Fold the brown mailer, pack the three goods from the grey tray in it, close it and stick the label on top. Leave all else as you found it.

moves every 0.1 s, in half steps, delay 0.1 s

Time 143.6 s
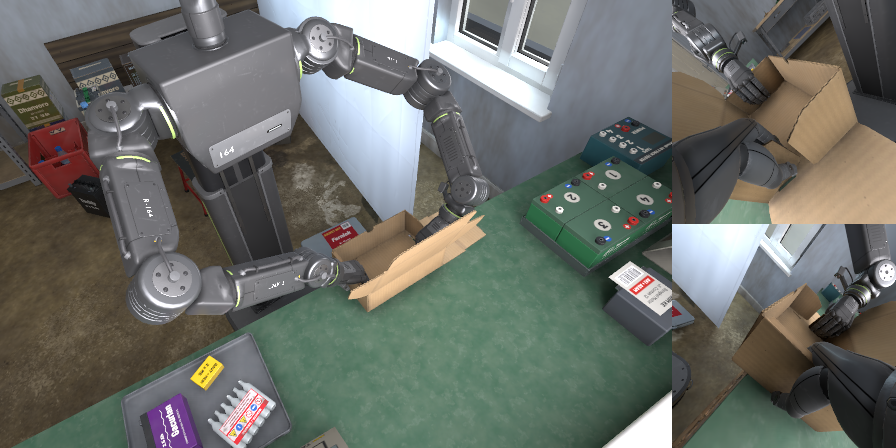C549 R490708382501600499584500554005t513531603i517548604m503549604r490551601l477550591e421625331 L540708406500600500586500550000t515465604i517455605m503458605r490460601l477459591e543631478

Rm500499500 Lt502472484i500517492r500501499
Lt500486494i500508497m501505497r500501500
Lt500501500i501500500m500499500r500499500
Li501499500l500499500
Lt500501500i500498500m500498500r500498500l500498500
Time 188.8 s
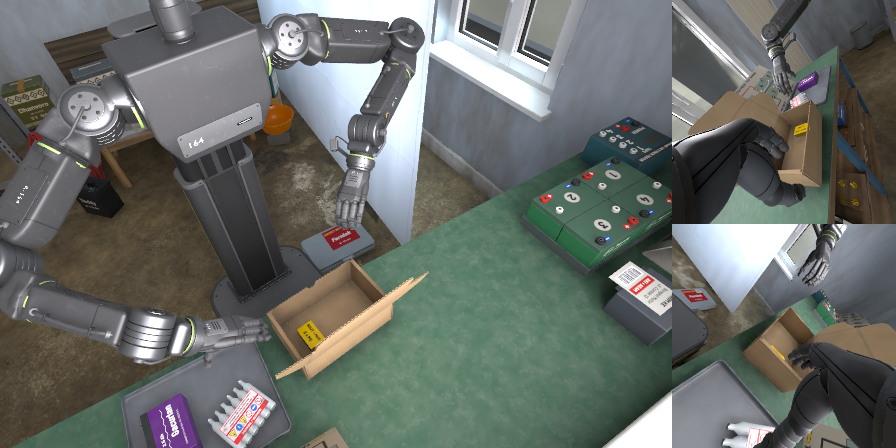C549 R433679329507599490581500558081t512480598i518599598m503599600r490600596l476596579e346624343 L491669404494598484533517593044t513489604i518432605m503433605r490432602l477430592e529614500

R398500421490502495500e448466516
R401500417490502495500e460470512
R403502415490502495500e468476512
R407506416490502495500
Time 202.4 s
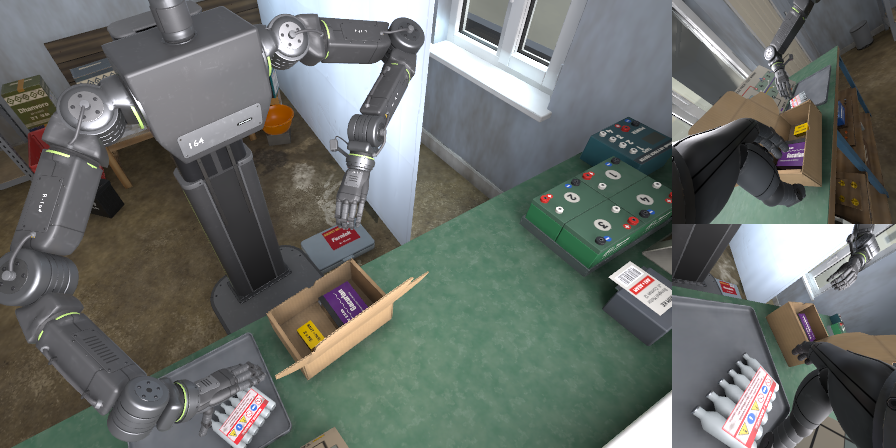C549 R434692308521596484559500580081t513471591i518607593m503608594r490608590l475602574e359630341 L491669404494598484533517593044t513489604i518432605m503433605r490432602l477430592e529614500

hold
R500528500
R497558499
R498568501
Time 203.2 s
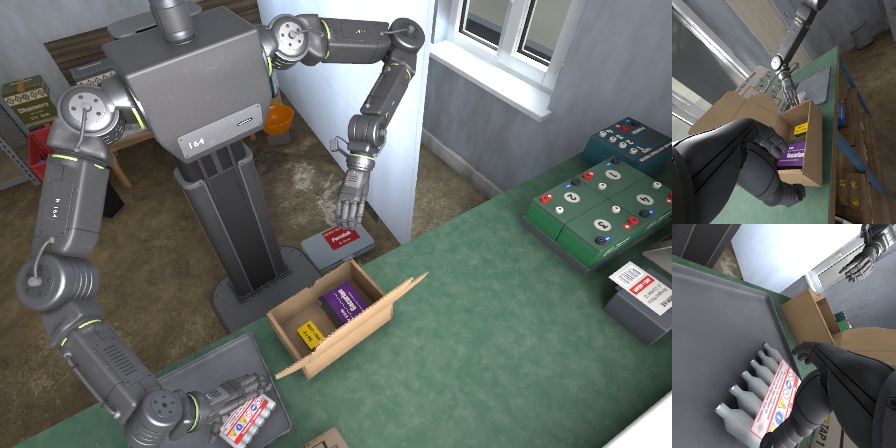C549 R434706308521596485559500581081t513471591i518607593m503608594r490608590l475602573e365636343 L491669404494598484533517593044t513489604i518432605m503433605r490432602l477430592e529614500

hold
R498502501
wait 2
Rt500505504i500493505m500494504r500495504l501495505
hold
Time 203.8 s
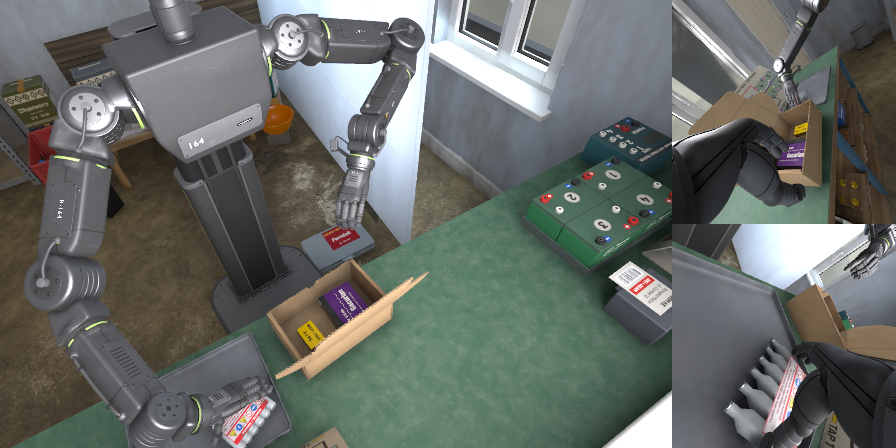C549 R434709308521596484559500580081t513471591i518607593m503608594r490608590l475603573e367637344 L491669404494598484533517593044t513489604i518432605m503433605r490432602l477430592e529614500

Ri500493505m500494504r500495504l501495505
Rt500498498i500494504m500495504r500495504l500495504
Ri500499501m500495504r500495504l500495503
Ri500499500m500495503r500494504l500496503
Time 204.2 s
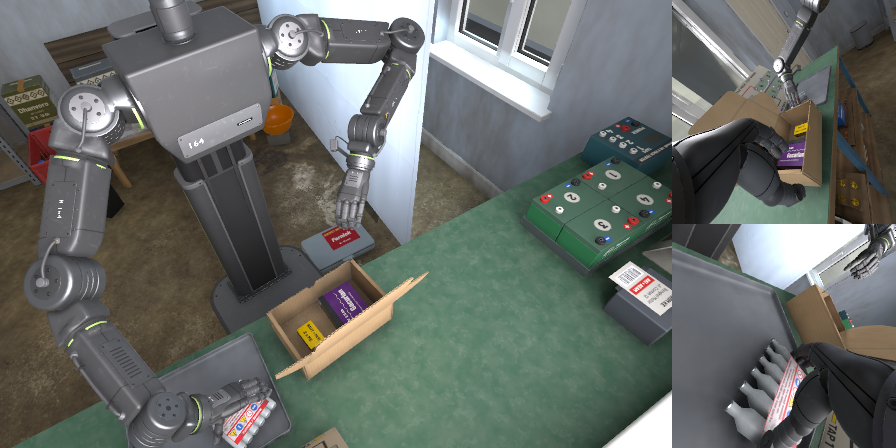C549 R434709308521596484559500580081t513474593i518601598m503601599r490602595l477595581e367637344 L491669404494598484533517593044t513489604i518432605m503433605r490432602l477430592e529614500

Rm500494503r500493504l500495504
Rt500501501i500495502m500498500r500493504l500498502
Rt500508505i500492504m500497500r500497501
Rt500514509i500489505m500496501r500496501
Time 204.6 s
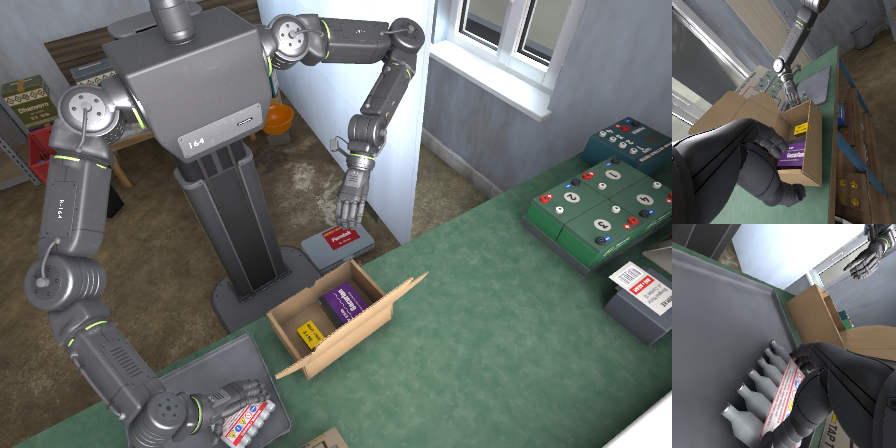C549 R434709308521596484559500580081t513471591i517599598m503596602r490596600l476589585e367637344 L491669404494598484533517593044t513489604i518432605m503433605r490432602l477430592e529614500

R498486501t500515509i500490504m500495501r500495501
R498460501t500509505i500493503m500497501r500497501
R500428506t498505501i500491503m501495501r500496501
R498400515500502500500t495504501i500489504m501493501r501495502e449456484
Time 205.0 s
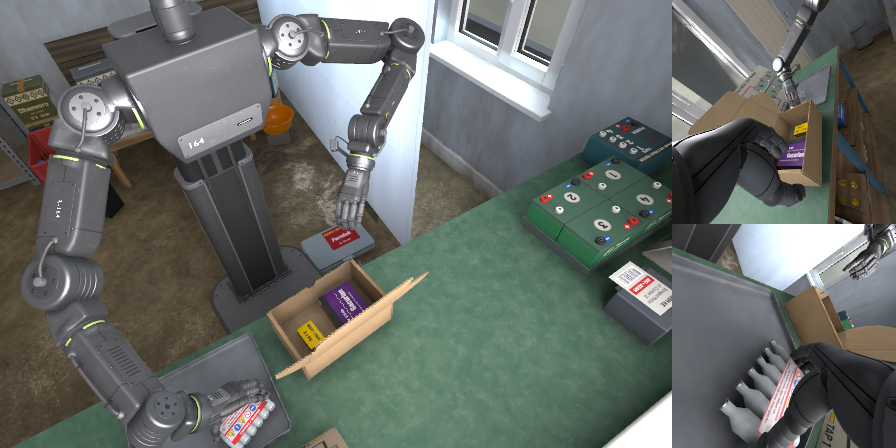C549 R434706308521597484559500580081t516478598i517598599m503597601r489597599l476589585e366636344 L491669404494598484533517593044t513489604i518432605m503433605r490432602l477430592e529614500

R497396539500508500500t494504501i500487505m501492502r501494502e434452489
R495412573502514499500
R502436602502520499500t495505501i500486505m500491502r500493502
R517454616502522499500
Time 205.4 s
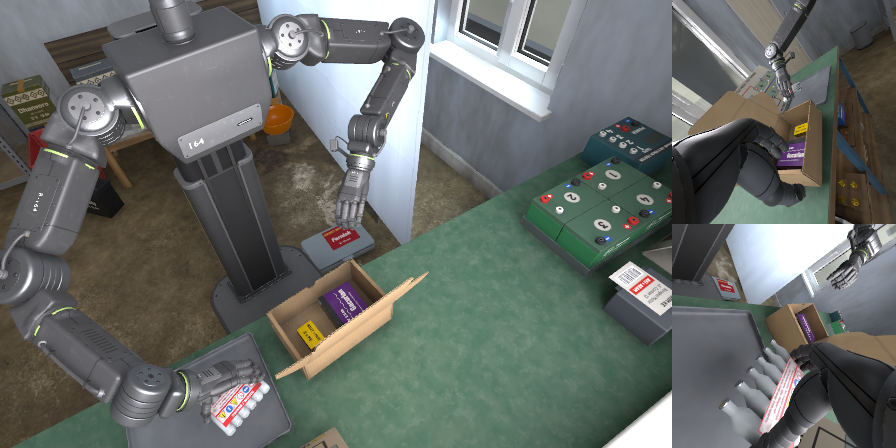C549 R434690314520596483563501578081t514479598i518598599m503597601r490597599l476589585e354628342 L491669404494598484533517593044t513489604i518432605m503433605r490432602l477430592e529614500

R539468613501520497500t494504501i500485505m501490502r501493502
R565480603501516497500
R587490592501512497500t493503500
R601494582502510499500
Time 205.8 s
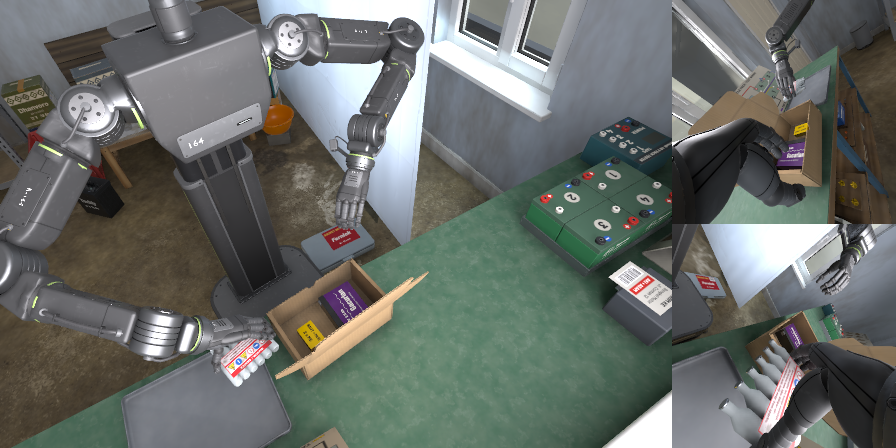C549 R439684333517596480572501569081t514479598i518597599m504597601r490597598l476589585e347627344 L491669404494598484533517593044t513489604i518432605m503433605r490432602l477430592e529614500

R605498574502508499500
R605498570501508497500t496503500m500490502e592532494
R607500569501508497500
R607500569499508498500
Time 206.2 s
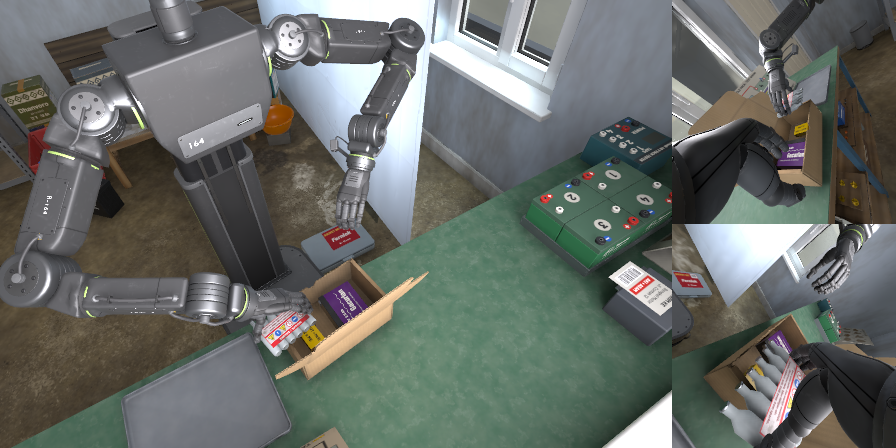C549 R458683347516597480576501564081t513478597i518597599m504597601r490597598l476589585e362633343 L491669404494598484533517593044t513489604i518432605m503433605r490432602l477430592e529614500

R607498569499508498500
R605500570499508498500
R587498557499506498500t497503501i499486505r500492503
R550498533
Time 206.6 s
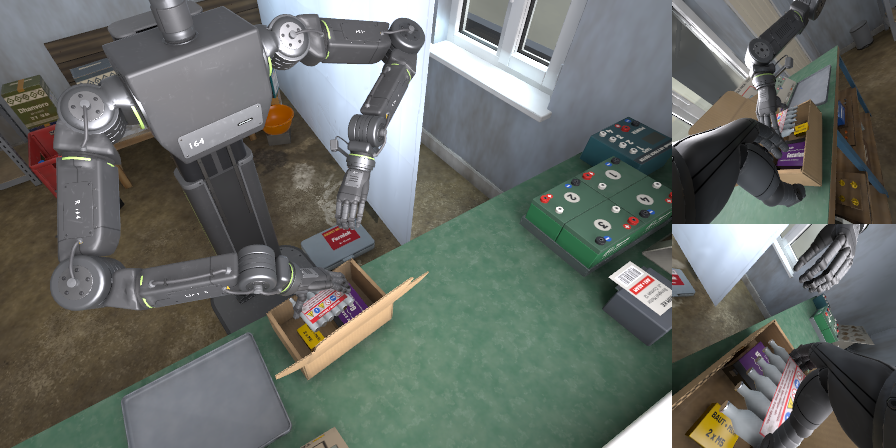C549 R478684359515597480580500560081t513478596i518597599m504597601r490597598l476589585e381639345 L491669404494598484533517593044t513489604i518432605m503433605r490432602l477430592e529614500

hold
R499498503
hold
hold
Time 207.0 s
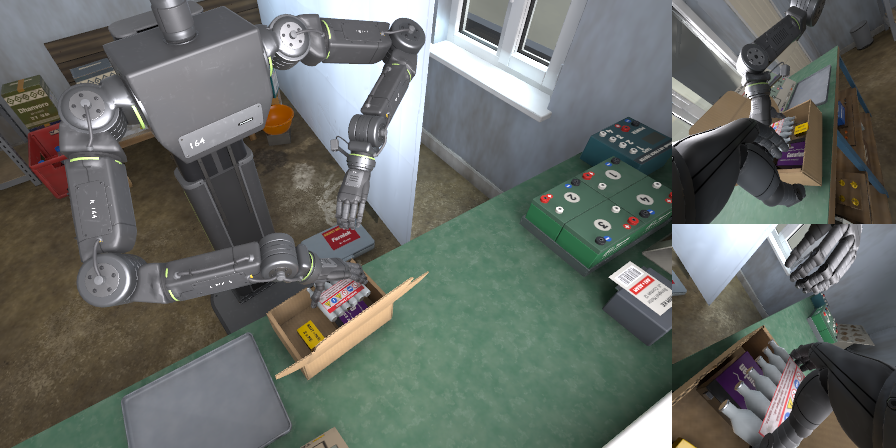C549 R485684363515597479581500559081t514478596i518597600m503596602r490597599l476589585e387640347 L491669404494598484533517593044t513489604i518432605m503433605r490432602l477430592e529614500

hold
R499532498m501490502r501491503
R500564494
R500576494
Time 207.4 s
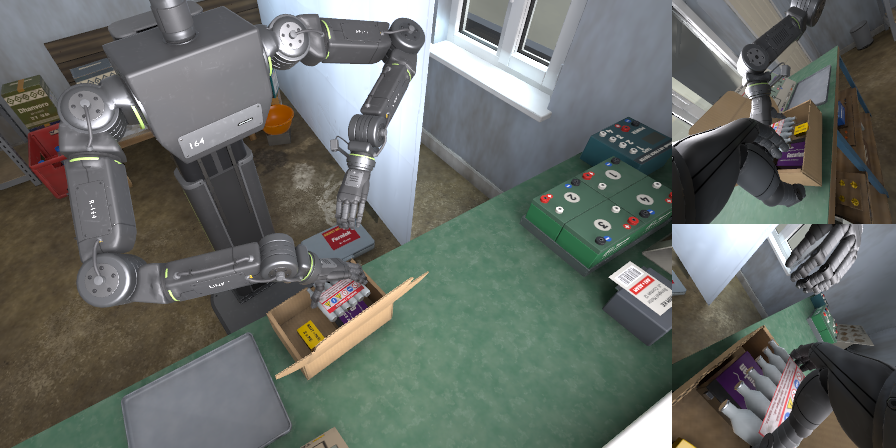C549 R485685363515597479581500559081t514478596i518597600m503596602r490596599l476589585e387640347 L491669404494598484533517593044t513489604i518432605m503433605r490432602l477430592e529614500

R499566498
R498546501
R496532501
hold
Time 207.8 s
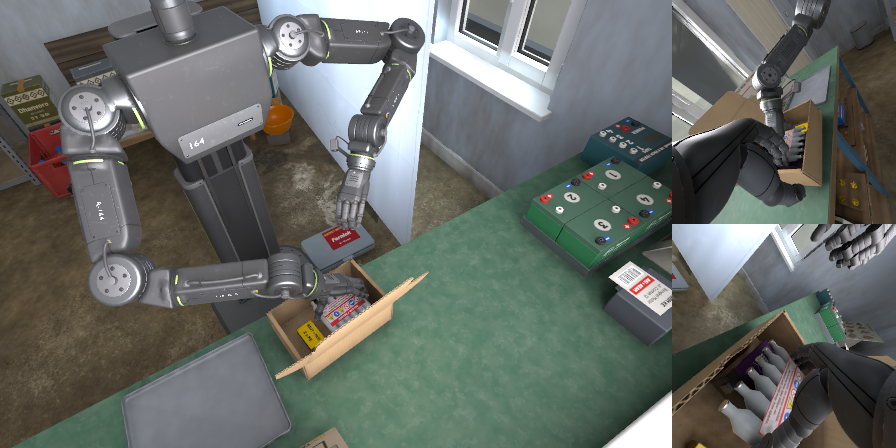C549 R485698362515597479580500559081t514478596i518597600m504596602r490596599l476589585e388645350 L491669404494598484533517593044t513489604i518432605m503433605r490432602l477430592e529614500

hold
hold
hold
R498498501
hold
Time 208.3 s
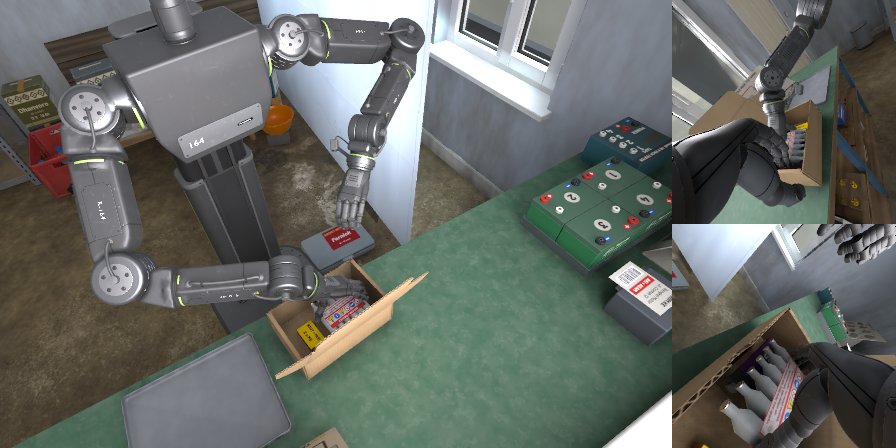C549 R485700362515597479581500559081t514478596i518597600m504596602r490596599l476589585e388645351 L491669404494598484533517593044t513489604i518432605m503433605r490432602l477430592e529615500

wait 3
R498498501
hold
hold
R498500501500500500500t497503502i500490504m500493502r501494502
Rt499501500i500497501m500498500r500498501
Rt499499500i500501500m500501500r500501500l500501500
Rt498498498i500501499m500501499r500501499l500502499
Rt499498498i500501499m500501498r500501499l500503498
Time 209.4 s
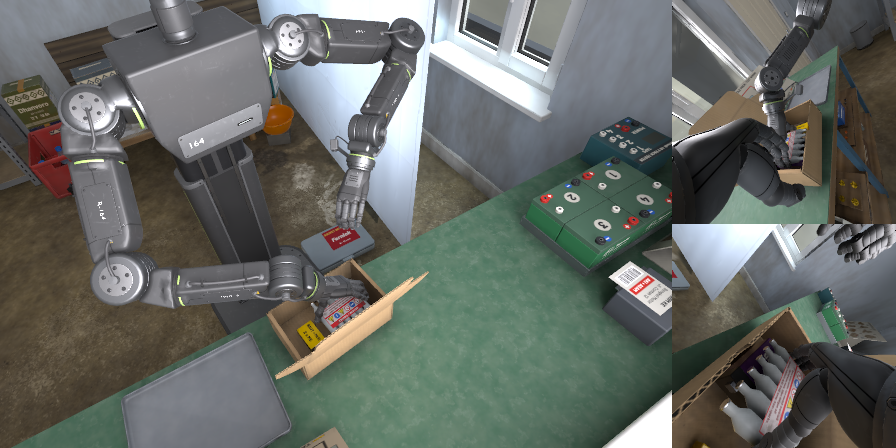C549 R485700362515597479581501559081t514476596i518600598m504598601r490598599l477589585e388645351 L491669404494598484533517593044t513489604i518432605m503433605r490432602l477430592e529614500

R498498501t500498498i500501499m500502498r500502498
Rt500496497i500506496m500507495r500507495l500506495
Rt500497497i500505496m500507495r500508494l500507494
Rl499509492
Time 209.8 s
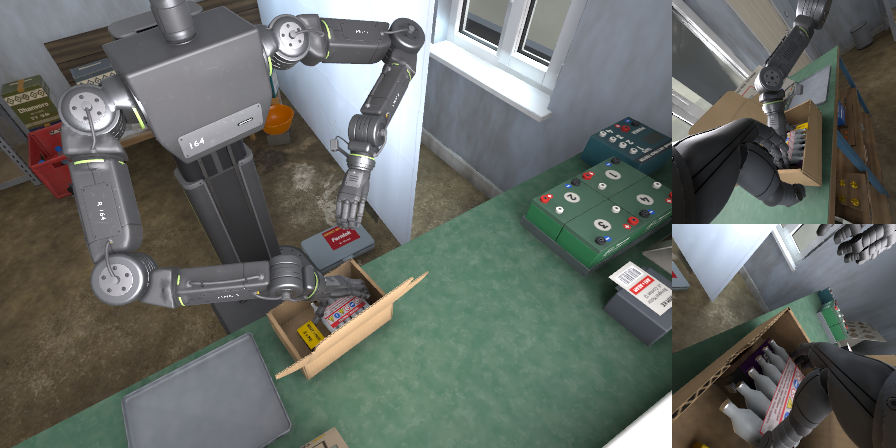C549 R485699362515597479581500559081t513472592i518603596m504603597r490603595l477594581e388645351 L491669404494598484533517593044t513489604i518432605m503433605r490432602l477430592e529615500

Rt500501501r500502498
R496494501t499502503
R496476501t499502502
R494452500
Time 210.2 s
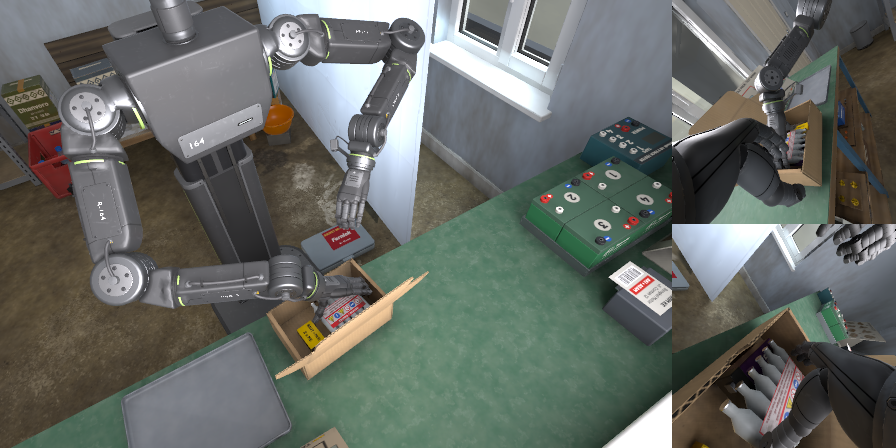C549 R485699362515597479581500559081t513473593i518605594m504606595r490606592l475601574e388645351 L491669404494598484533517593044t513489604i518432605m503433605r490432602l477430592e529614500

R484426495504504501500
R467410487511508503500
R440414475522514504500
R414428464531518505500
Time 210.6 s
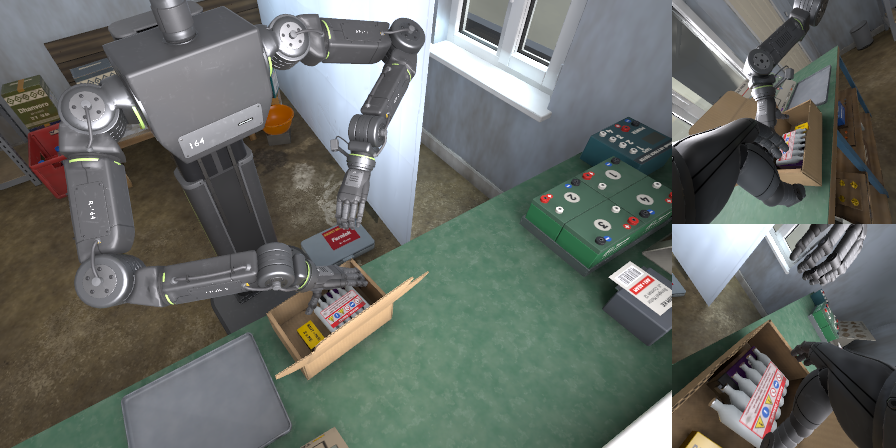C549 R482686361514597482582499557081t512473593i518605594m504606595r490606592l475602574e385641347 L491669404494598484533518593044t513489604i518432605m503433605r490432602l477430592e529614500

R397442457533524506500
R391450452531528505500
R388460451523534501500
R388468451516538497500
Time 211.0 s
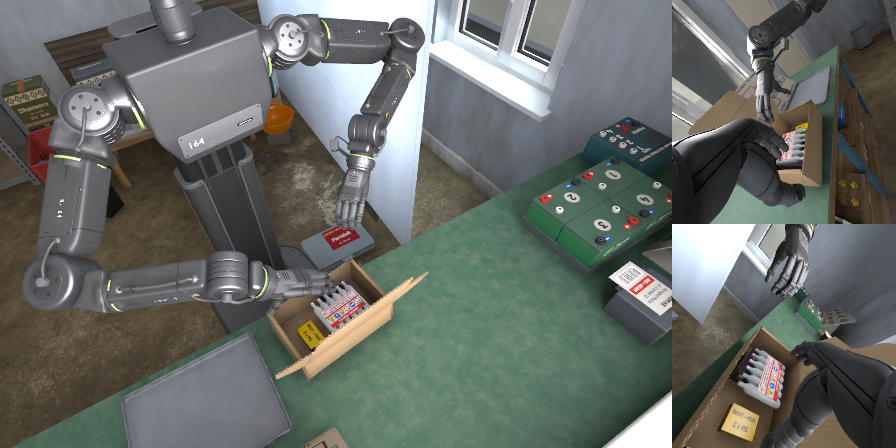C549 R464675354510599499590491542081t512473593i518605594m504606595r490606592l475602574e368636343 L491669404494598484533518593044t513489604i518432605m503433605r490432602l477430592e529614500

R388476451510542493500
R391480452506542492500
R391482452504544492500
R400484455502540493500
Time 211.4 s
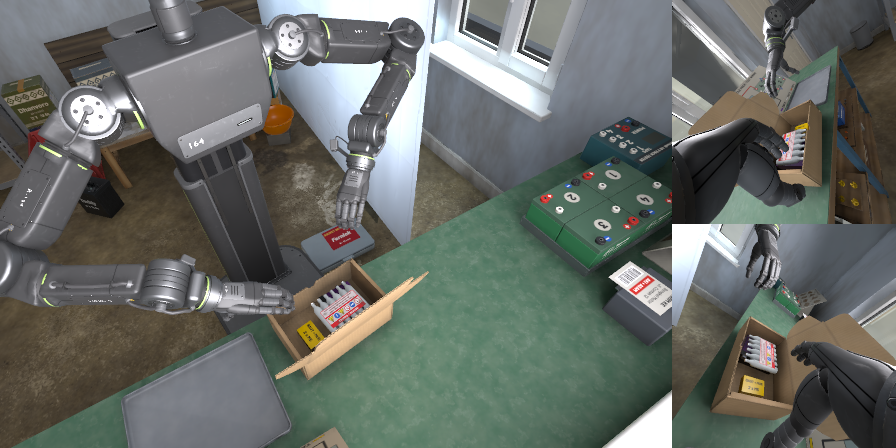C549 R444671345515599502597485517081t512473593i518605594m504606595r490606592l475602574e345628346 L491669404494598484533518593044t513489604i518432605m503433605r490432602l477430592e529614500

R432490471503526495500
hold
hold
hold
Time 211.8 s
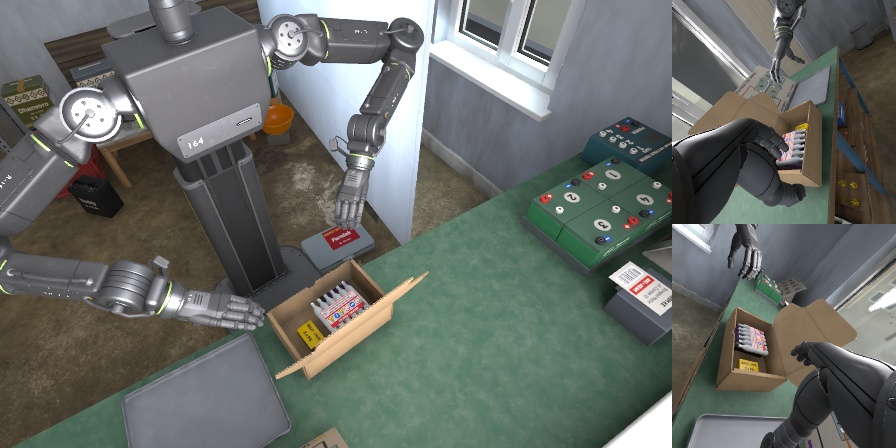C549 R433669340518598500598482503081t512473593i518605594m504606595r490606592l475602574e331619350 L491669404494598484533517593044t513489604i518432605m503433605r490432602l477430592e529615500

hold
hold
hold
Rt500501501i500499501
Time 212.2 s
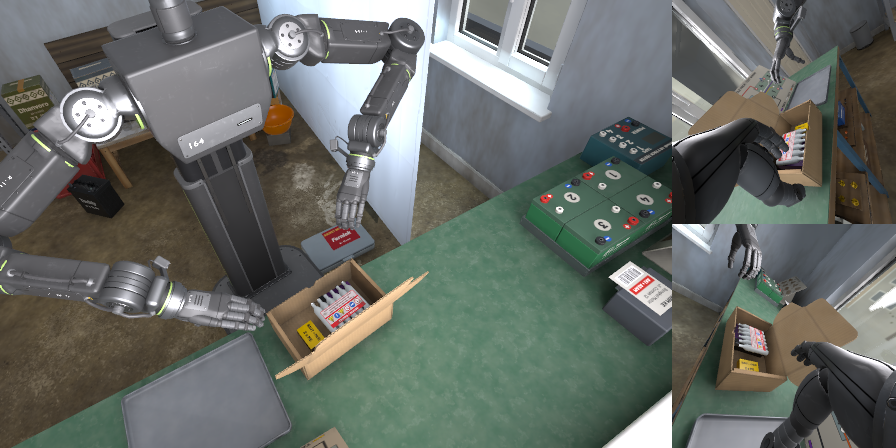C549 R434669340518598500598482503081t512473593i518605594m504606595r490606592l475602574e331619350 L491669404494598484533517593044t513489604i518432605m503433605r490432602l477430592e529615500

Rt500504503i500496504m500497502r499499501
Rt501509506i500490508m500492506r499494504l500498503
Rt500513508i500485509m500487509r499493506l500494506
Rt499512507m500487508r500490507l500491508
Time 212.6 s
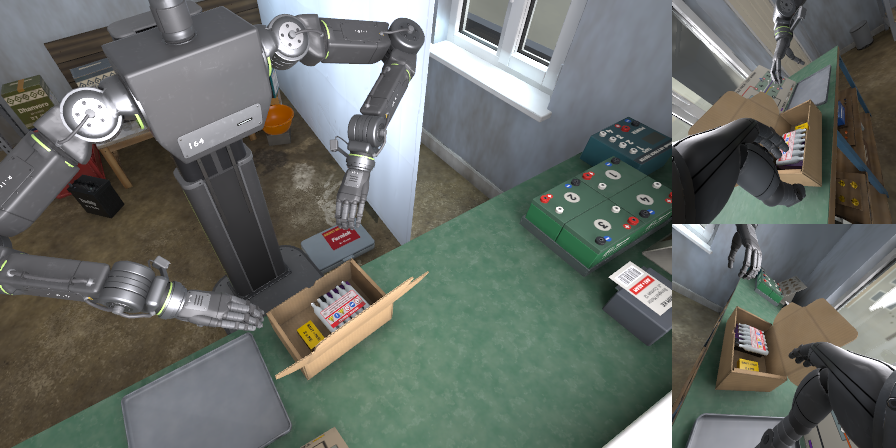C549 R434669340518598500598482503081t513479598i518599600m504601599r489603594l475600576e331619350 L491669404494598484533517593044t513489604i518432605m503433605r490432602l477430592e529615500

Rt501508504l501490508
Rt500504502r500491504
Rr500494503
Rl500498501
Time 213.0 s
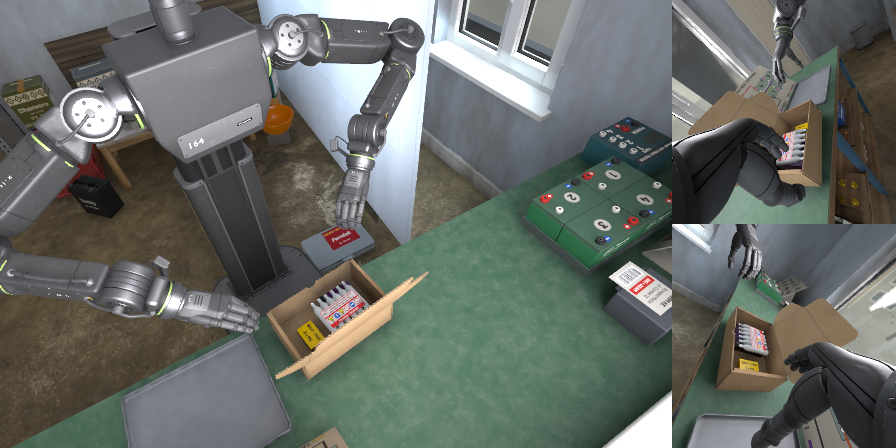C549 R434669340518598500598482503081t513489603i518589604m504590605r489592601l476590585e331619350 L491669404494598484533517593044t513489604i518432605m503433605r490432602l477430592e529615500

Ri500499501m500499500r500498501l500498501 Lt500501500m500499500l500499500
R506494494496492501500t500506501i500490501m500494500r500493500l500495503 L511494488499510496500t500503500i500498500m500497500r500497500l500497500
R519486481492478500500t500511501i500485501m500488500r500488500l500491505 L532486467498524492500
R530478470489466499500t500515501i500488500m500488500r500489500 L547476448495536491500i500498500r500498500
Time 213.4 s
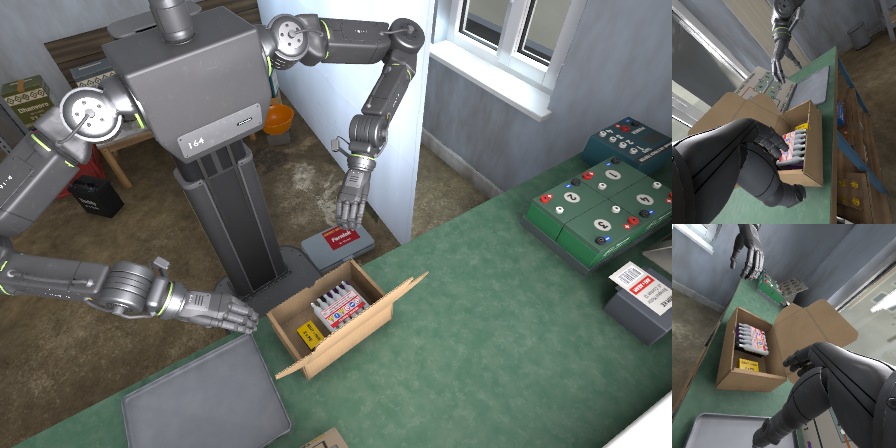C549 R434669339517598500598483506078t512493604i518582606m504586605r489585602l476586587e331619350 L492669403495599484537517591047t513490604i518431605m503431605r490430602l477428592e529615500

R536476466489460497500t500512500i500496500m500488500r500489500l501493503e549514475 L554472439493542490500
R537474465489460497500t500504500i500496500m500495500r500495500l501495502e552512473 L556472437492544488500t500501500
R536474466489460497500t500504500i500496500m500495500r500496500l500496501 L554470439492546488500
R536474468489460497500t500506500i500496500m500499500r500497500l500496501 L553470440492546488500
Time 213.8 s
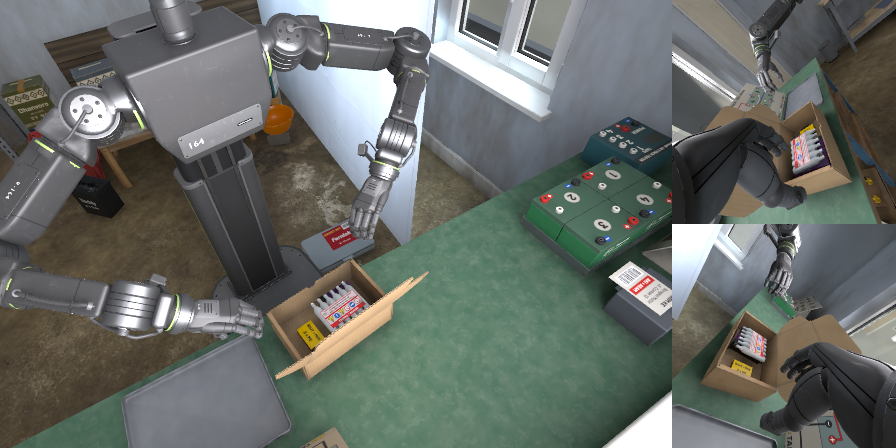C549 R441665332519598497594483530055t512506605i518573605m504573605r489574602l477577591e339622346 L502664391497598481560517578049t513492604i518430605m503430605r490429602l477427592e531616491

R536474468489458497500t500502500i500499500m500498500 L553470440492544488500
R536474466487458498500t500506500i500496500m500498500 L554472439494544487500
R536474466487460498500t500499500i500501500m500499500l500499500 L554472439494544487500
R536474466487460498500t500498500i500501500 L554472439494544487500
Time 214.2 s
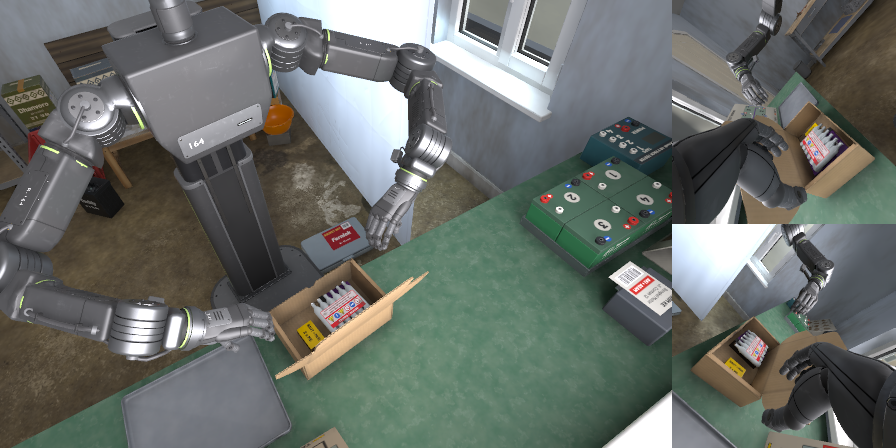C549 R448660326521598496582485555046t512511605i518569605m504571605r489571602l477573592e351625341 L512659380498598478581515557049t513492604i518430605m503430605r490429602l477427592e533619477

R536474468487460498500e575488477 L553472440492544488500e497490401
R534474468489460497500e575476477 L549474443492544488500e497474403
R534476468487460498500e575466477 L543478449494542487500e494460406
R532480474487460498500e574464481 L533486456493542485500e492456413
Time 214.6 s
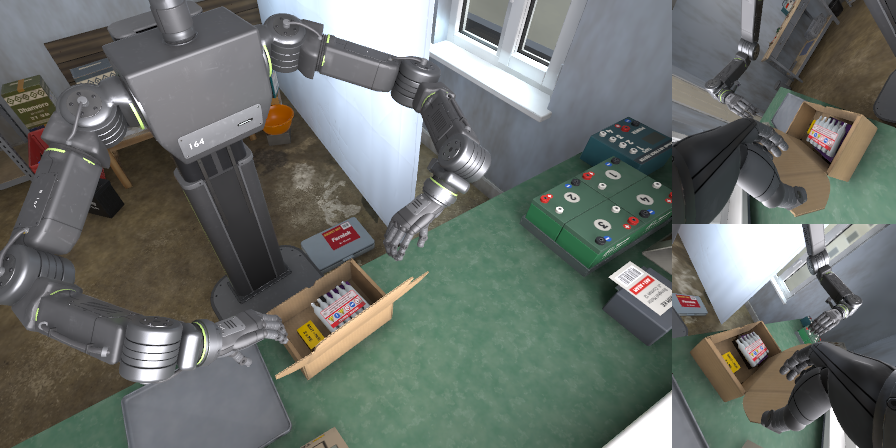C549 R454656320524597495565488575050t512508605i518571605m504571605r489571602l477573592e364623337 L522655369497597474594511532049t513492604i518430605m503430605r490429602l477427592e533618460

R529486479486460496500e571462484 L520494464491542486500e489458424
R526492484486460496500e565458486 L508502472491544484500e488458433
R524498489486460496500e559450488 L502506479491544484500e486456440
R521502494484460496500e556444491 L498510480491542486500e486448440
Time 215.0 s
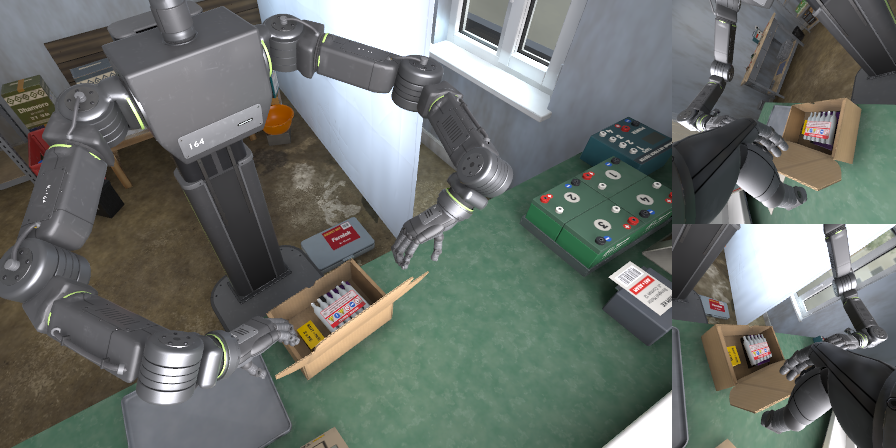C549 R460654315528596494543493590050t512508605i518571605m504571605r489571602l477573592e376616334 L525654362498595470600504504049t513492604i518430605m503430605r490429602l477427592e531610446

R518506497484460496500e555444494 L497510482491542486500e481442439
R516510499484460496500e556446497 L497512482491542486500e474442435
R516510499486460496500e559448503 L497512482491542486500e467446433
R516510497486462496500e566448505 L498508486494534487500e470460444
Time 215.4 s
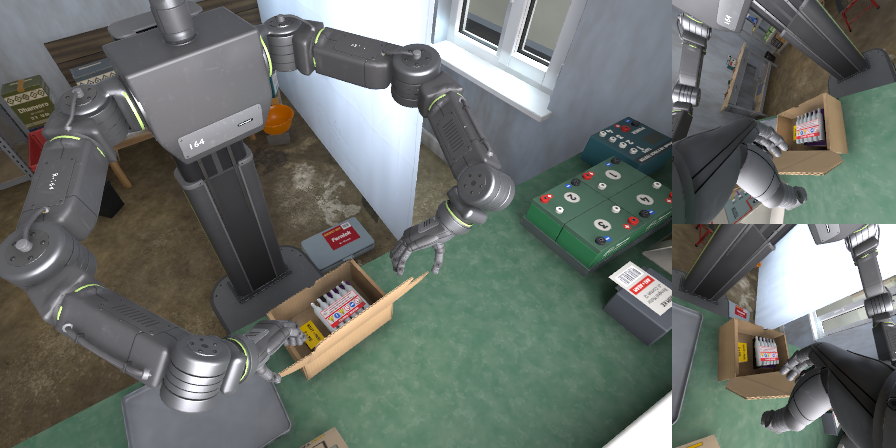C549 R464656314532594493519501598050t512508605i518571605m504571605r489571602l477573592e385606333 L525657358497594466597495477049t513492604i518430605m503430605r490429602l477427592e528600436

R516510497486462496500e568450510 Le481478466
R509522501487470498500e554468511 L495516506
R497544511e525496507 L492540515
R489558520498498501500e501522502 L487556519501496502500
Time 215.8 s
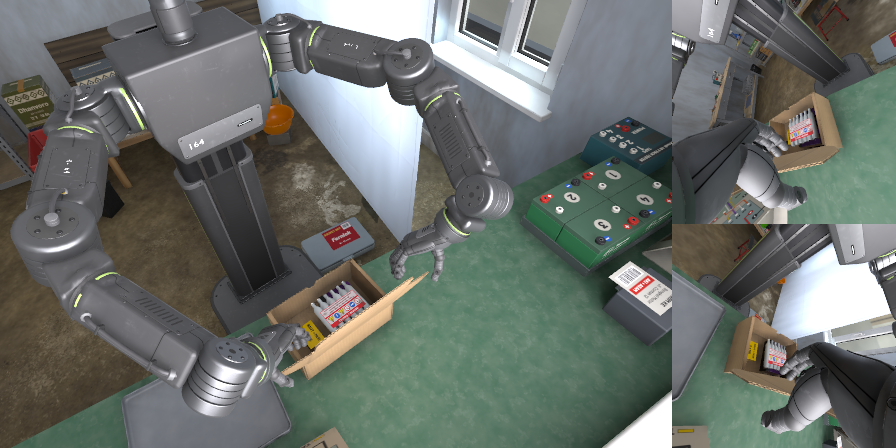C549 R467659314536593493497509600050t512508605i518571605m504571605r489571602l477573592e395597334 L525659357497593464594490466049t513492604i518430605m503430605r490429602l477427592e525595429

R486556521503510501500e489530497 L483556518501490504500
R491538519507520502500e483524499 L483538514504478505500
R495516516509532503500e479516494 L484516509506468506500
R500498515512540505500e477506494 L487498506507460510500
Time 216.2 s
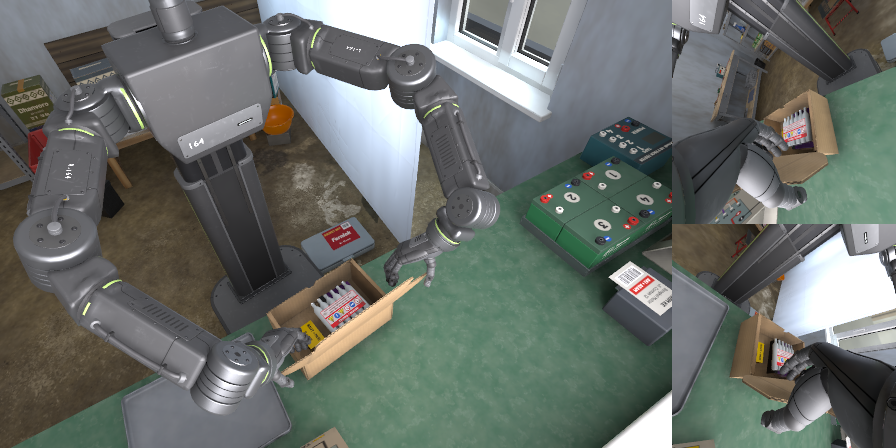C549 R465668317534594492504507600050t512508605i518571605m504571605r489571602l477573592e393601334 L522668359498594465596493475049t513492604i518430605m503430605r490429602l477427592e526599432

R500492515512542505500e475500495 L487492504508458512500e515514527
R500490515512542505500e474500496 L487490504507458510500e515514529
R500492515512542505500e472506496 L484492503509458510500e513518529
R499494511509534503500 L487494504506466506500
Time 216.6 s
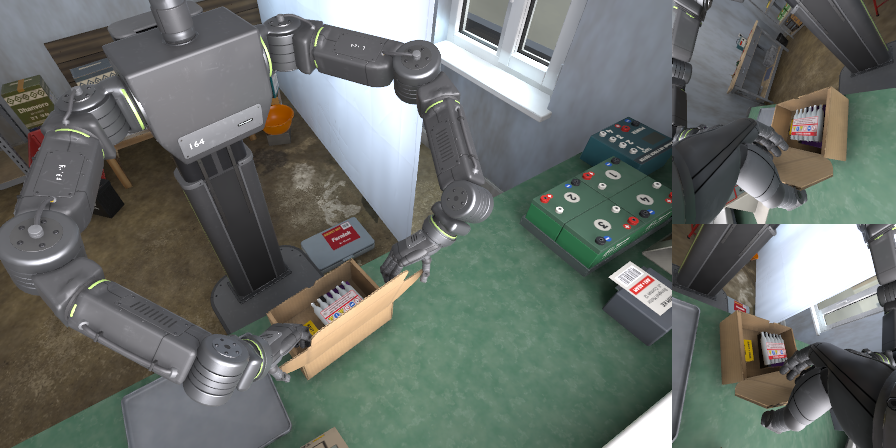C549 R466667319529595491530500595050t512508605i518571605m504571605r489571602l477573592e387600333 L520667360500595470600500500050t512493604i518430605m503430605r490429602l477427592e529600437

R500494506505520503500 L492496502504480505500
L496496501t501498500
hold
hold
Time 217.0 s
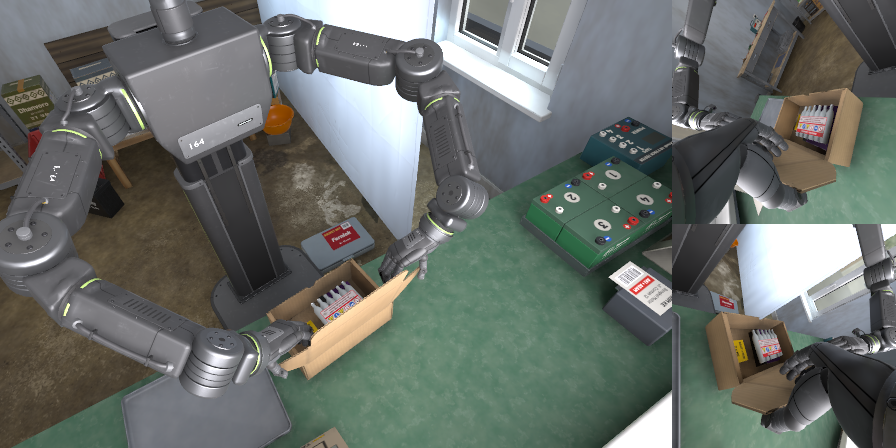C549 R466667320526596490541498591050t512508605i518571605m504571605r489571602l478573592e384601332 L519667360501596473599503513051t512493604i518430605m503430605r490429602l477427592e530601441

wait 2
Rl498500500 Lt501497501
R497498503
Rt501501500
Rl499499500
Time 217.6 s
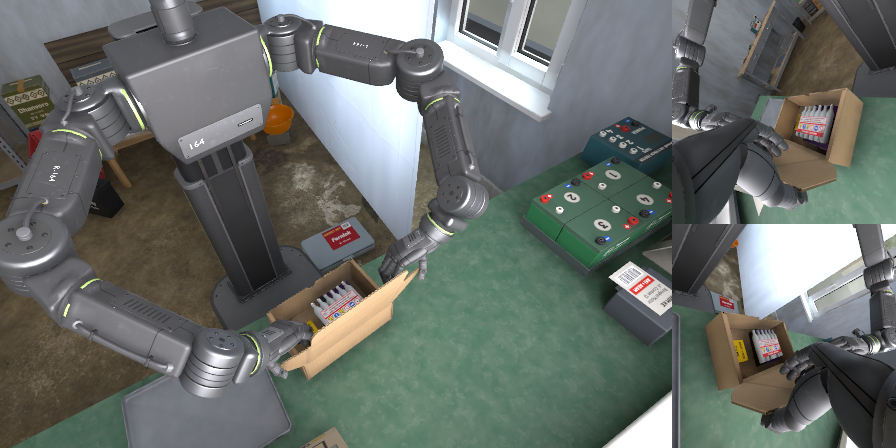C549 R466667320526596490541498591050t512508605i518571605m504571605r489571602l477573592e384601332 L519667360501596473599503512050t513493605i518430605m503430605r490429602l477427592e531601441

L496498501t500498500i500501500r500502500l499503500
Lt500494500i500504500m500502500r500506500l499507500
Lt501488499i500507500m500503500
Lt501488499m500503500
Li500505500m500504500r500502500
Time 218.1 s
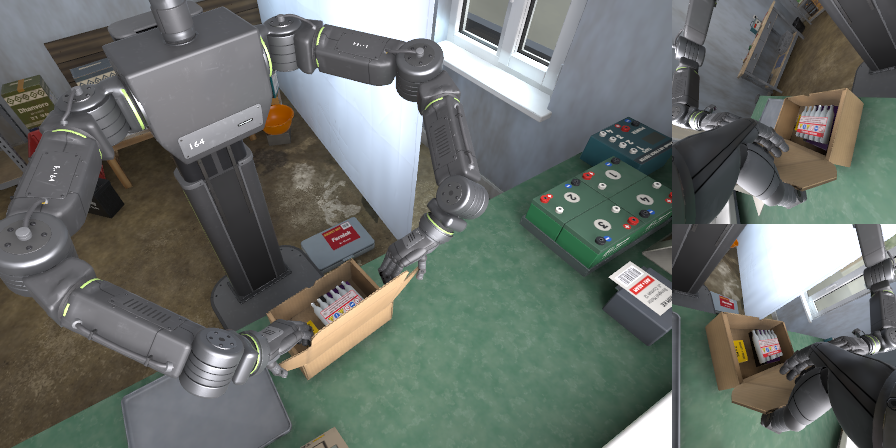C549 R466667320526596490541498591050t513508605i518571605m504571605r489571602l477572592e384601332 L519667360501596473599503512044t512490605i518434605m503431605r490434602l477431591e531601441

Lt500495499i500504499m500505499r500506500l500508500
R499496504503508501500l500499500 L496498501502492499500t500498500i500502500m500504500r500506500
R501494510506522505500l500500501 L490494503507476502500t500499500r500505500
R500492515507536508500l500501500 L486492502509464503500t501500500i500499500
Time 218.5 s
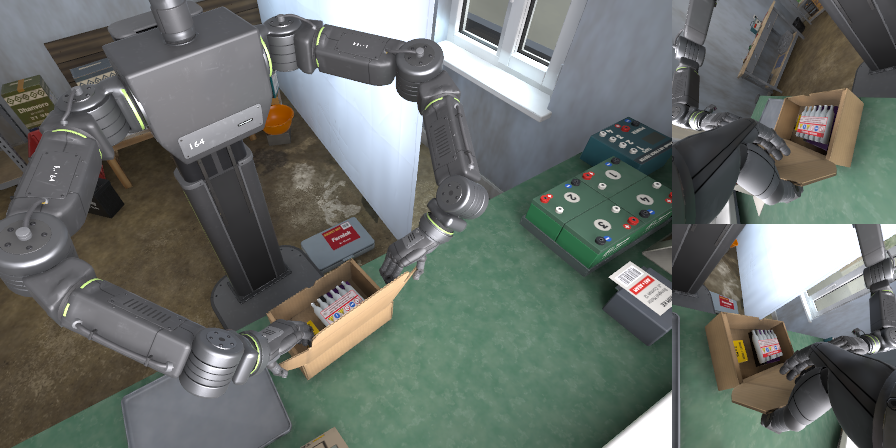C549 R466667320525596491542498591050t513508605i518571605m504571605r489571602l476572592e384600332 L519667360501596473599503513034t512484604i518439605m503437605r490439602l478435591e531601441

R501490518507542508500 L482490503512456505500t501500500i500499500
R501488518505544509500 L482488503511456503500t501500500i500498500m500499500
R503488518505544509500 L482488501509456503500
R506488519505544509500e495484497 L481488500509456501500t501500500e502464506
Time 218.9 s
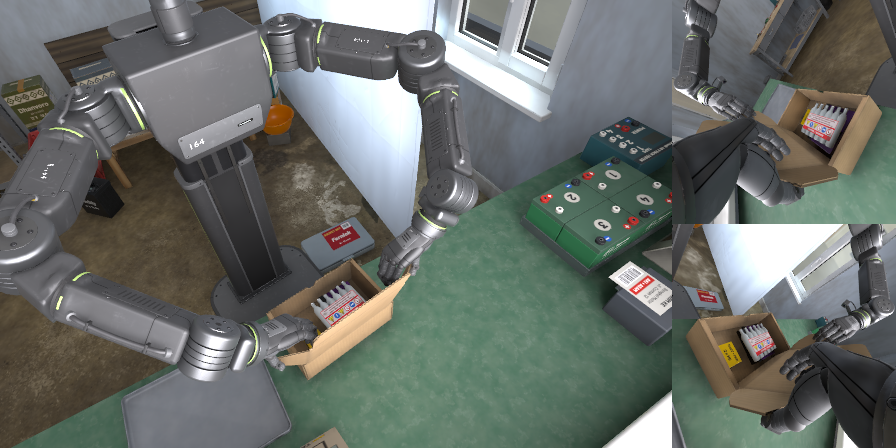C549 R466666323518598489563497578051t512508604i518571605m504571605r489571602l477573592e380597332 L517666360505598480593503537037t512487604i518438605m503437605r490441602l480438591e532598444

R506488519504544507500l499500500e503458501 L481488500509454501500e499456503
R508488519506544505500e505452503 L479488498507454502500
R508490520504546501500e503456503 L478490496501456504500
R516490524503546497500l497500500e506468505 L472488492497456505500e497470497
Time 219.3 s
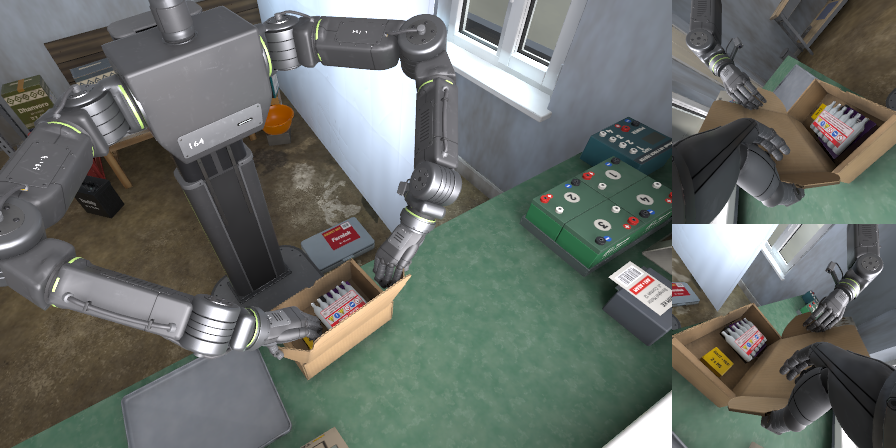C549 R467664326510599489582499558051t512507604i518571605m504571605r489571602l479573591e379590332 L514664360508599488579501561039t512488604i518437605m503436605r490441602l479439591e532590446

R522490531503544495500e516462505 L465488488497456505500e490464488
R531490539503532495500t502502500l496501500e534464508 L453490483497468505500e486470475
R541492544501512497500l496502500 L446492475499488503500t501502500i500493500m500494500r500490500l499490500e482482464
R537496539500498500500l496502500 L453496477500502500500t502503500m500493500r500487500l499488500e485498465
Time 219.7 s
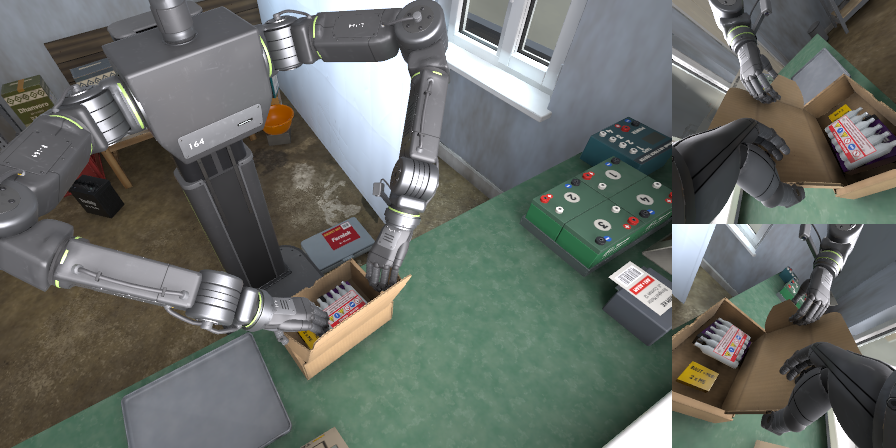C549 R471662330509599488594496534051t512507604i518571605m504571605r489571602l478571592e381583333 L508662358508599489561504580040t511490604i518437605m503436605r490441602l478440591e531584444

R524498522t502503500l497501500 L471498486t502502500i500494500r500490500e490504476
R507498510t503504500l498501500 Ll500496500e497506490
Lt503498500
Lt503497501
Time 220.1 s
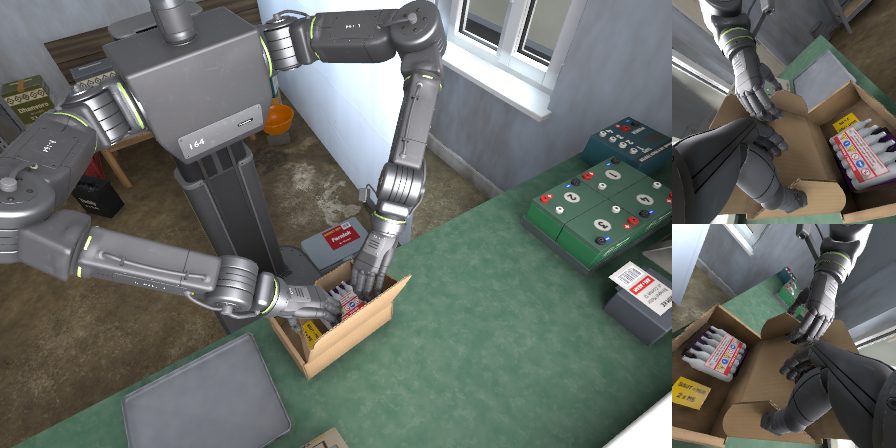C549 R476662335509599488594496535052t512506604i518571605m504571605r489571602l475572592e387582334 L502662354508599489561504579053t511495604i518430605m503430605r490430602l477428591e529583440

Rt502505500 Lt503496501
Lt502495501
R501500504t501505500 Lt502495500
Lt502495500
